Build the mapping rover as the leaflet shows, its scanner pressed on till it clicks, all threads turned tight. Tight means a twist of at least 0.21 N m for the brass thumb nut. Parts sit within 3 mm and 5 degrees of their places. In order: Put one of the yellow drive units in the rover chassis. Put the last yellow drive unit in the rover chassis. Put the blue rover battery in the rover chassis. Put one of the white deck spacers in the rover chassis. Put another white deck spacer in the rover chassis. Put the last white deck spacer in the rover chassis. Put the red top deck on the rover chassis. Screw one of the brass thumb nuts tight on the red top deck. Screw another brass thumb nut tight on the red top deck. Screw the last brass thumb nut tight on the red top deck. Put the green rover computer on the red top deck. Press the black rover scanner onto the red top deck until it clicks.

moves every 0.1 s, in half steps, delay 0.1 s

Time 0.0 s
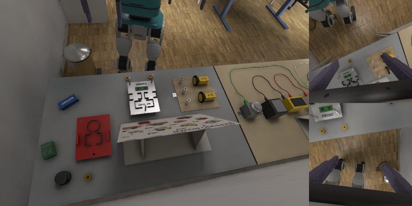C562 R455619413500600500401500511128e390562450 L543593421500600500599500489128e597533473

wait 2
L504500500500498500500
L513498499498496501500
L521498499497494499500
L528498499497492499500e508500521
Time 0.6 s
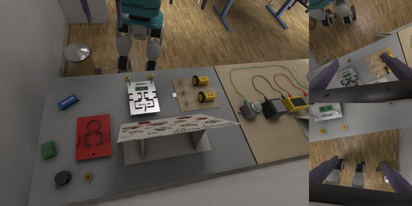C562 R455619413500600500401500511128e390562450 L546592421500600499600500492128e598534474

L534496498497490499500e512500526
L541494498496486500500e516504530
L548496501496484500500e521508534
L554500504496484500500e523510537
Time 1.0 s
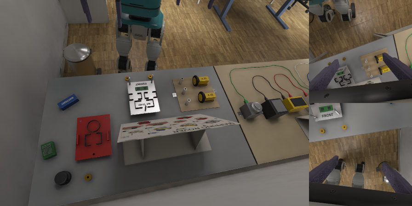C562 R455619413500600500401500511128e390562450 L555591421499600496600501502128e602535481

L558502506496482500500e526514541
L559504508495482503500e527518542
L561506511496480505500e529524543
L562510513496480505500e529528543
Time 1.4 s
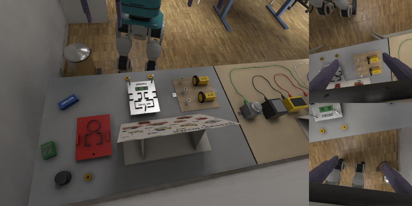C562 R455618413500600500401500511128e390562450 L568592422497600492599504516128e608540490

L561516514499482506500e528532541
L557522516500482507500e529538539
L552530519501482509500e531544537
L545536519501484509500e528548534
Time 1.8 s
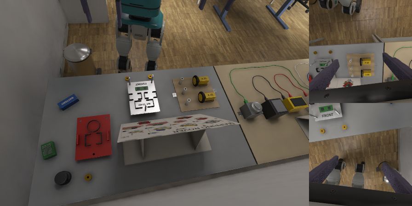C562 R455619413500600500401500511128e390562450 L579596425493599490596510528128e614546497

L535540518502488511500e527552528
L527544516502490511500e525556522
L517548513502492511500e524558516
L506552510503496512500e520556506
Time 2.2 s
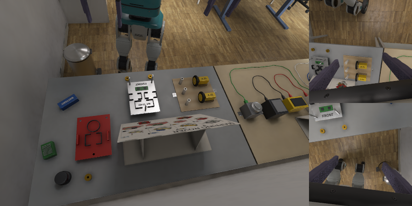C562 R455619413500600500401500511128e390562450 L586607429483598490591519537128e621562504

L497552507505500511500e519560497
L488552503506502510500e518560487
L481550500505504508500e514558477
L473546498504508507500e512554478
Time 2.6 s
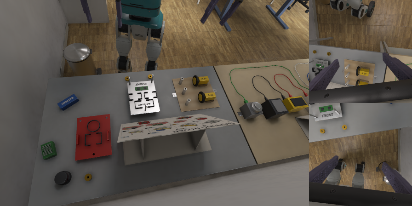C562 R455618413500600500401500511128e390562450 L584618430475596493589526536128e625575503

L466542495503512505500e509550469
L462540493502514503500e505542464
L462536493503514501500e503536460
L461530494502514499500e501528457
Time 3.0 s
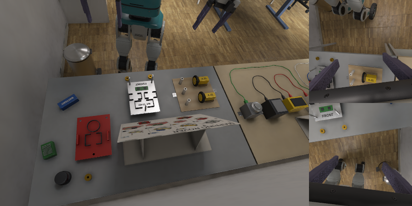C562 R455619413500600500401500511128e390562450 L576627429472596498592528528128e626584495

L462526493502516496500e500520455
L464522492501516494500e496512455
L467518492500516493500
L471514492499516491500
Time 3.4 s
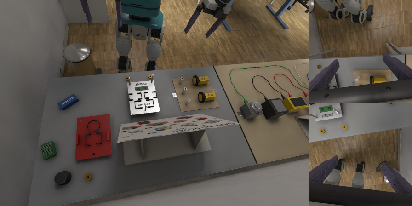C562 R455619413500600500401500511128e390562450 L569632427475597502595524518128e626587488

Re501500502 L475512494498514489500e492496465
L481510496497514488500e491488468
L484506493496514486500e490484469
L489506493497512488500e490482473
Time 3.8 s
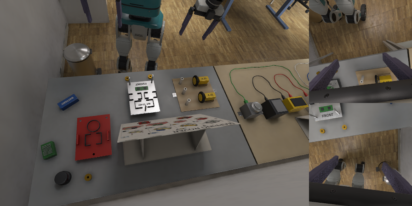C562 R455618413500600500401500511128e390562450 L564634426484599503598516507128e624587479

L492504495498510489500e492484479
L495502496498508489500e494484483
L498502497497506488500
L500500496496506490500
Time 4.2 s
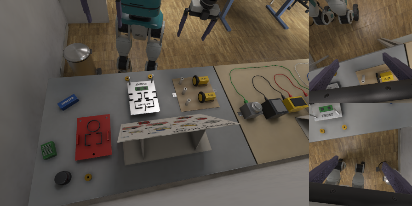C562 R455619413500600500401500511128e390562450 L562635425492600502600508500128e622583474

L501500497497506492500e495484492
L501500497498504494500
L501498497498502494500
L502500499
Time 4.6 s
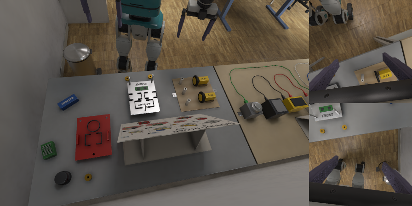C562 R455619413500600500401500511128e390562450 L563635424499600500600501496128e621580471

hold
hold
hold
B500500494
B500500481
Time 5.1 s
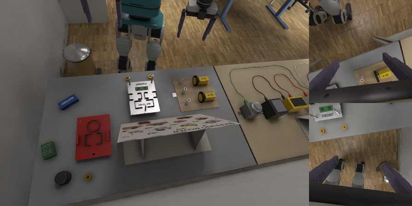C562 R454619413500600500401500511128e390562451 L563635424500600500600500496128e620580470

L499500498 B500500465
L497500499499502498500 B500500450
R496500500 L497500499 B500500439
B500500434
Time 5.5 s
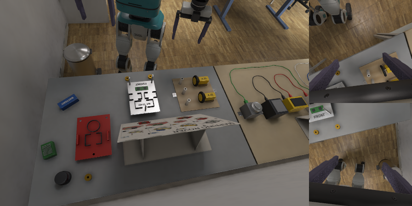C562 R445619417500600500402500521128e384562460 L553635417500600500599500486128e615580458

B500500433
L500500500 B500500437
B500500446
B500500459
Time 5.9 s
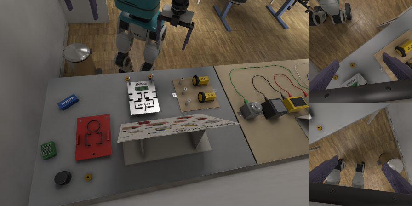C562 R423619430500600500409500542128e373562488 L529635406500600500593500464128e597580429

R503500501 B500500474
L503500501
R503500498 L504500500 B507500499
B518500501
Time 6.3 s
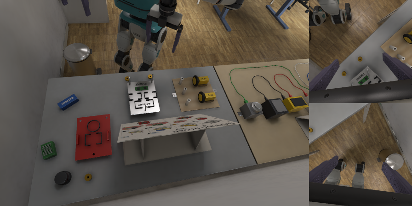C562 R418619435500600500412500548128e372562493 L522635404500600500591500458128e593580424

B530500500
B540500500
B549500499
B556500499
